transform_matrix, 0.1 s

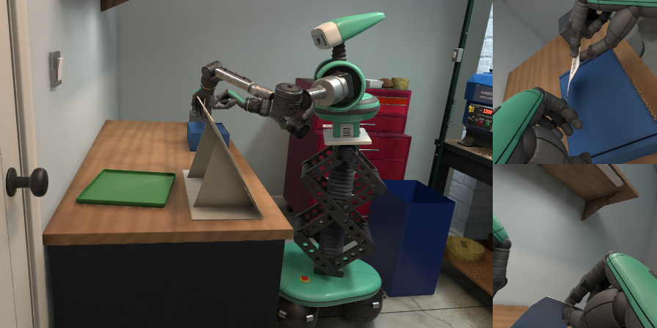R 561 83 1015, 86 15 -50, 52 -27 81, 0, tips 15 36 124, 18 49 125, 7 44 68, -10 41 61, -22 41 55. L 563 217 988, -1 0 -100, -48 87 1, 30, tips 15 -24 124, 21 -70 126, 4 -69 125, -12 -70 122, -28 -72 109. Base. Camera 170 1885 1303, 12 -95 -28, -99 -15 8
right matrix: 0.013 0.518 0.855 0.561 0.950 -0.274 0.152 0.083 0.313 0.810 -0.496 1.015; gripper: 0.000; thumb: 0.015 0.036 0.124; index: 0.018 0.049 0.125; middle: 0.007 0.044 0.068; ring: -0.010 0.041 0.061; little: -0.022 0.041 0.055
left matrix: -0.875 -0.485 -0.007 0.563 -0.485 0.875 0.004 0.217 0.004 0.007 -1.000 0.988; gripper: 0.030; thumb: 0.015 -0.024 0.124; index: 0.021 -0.070 0.126; middle: 0.004 -0.069 0.125; ring: -0.012 -0.070 0.122; little: -0.028 -0.072 0.109
base: 0.000 0.000 0.000

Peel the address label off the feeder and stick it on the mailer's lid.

right matrix: -0.079 0.514 0.854 0.562 0.969 -0.161 0.186 0.085 0.233 0.843 -0.485 1.010; thumb: 0.016 0.038 0.124; index: 0.018 0.046 0.124; ring: -0.010 0.040 0.062; little: -0.021 0.041 0.055
left matrix: -0.875 -0.485 -0.007 0.563 -0.485 0.875 0.004 0.216 0.004 0.007 -1.000 0.988; index: 0.021 -0.069 0.125; middle: 0.004 -0.069 0.126
